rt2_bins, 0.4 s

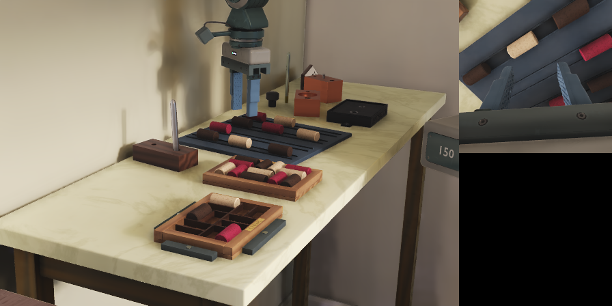R 395 -385 903, 1 0 -100, -12 -99 -1, 51. Base. Camera 1238 738 1248, -56 -77 -30, -81 58 2

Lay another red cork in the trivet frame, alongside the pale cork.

0 73 75 125 127 128 172 138 128 128 128
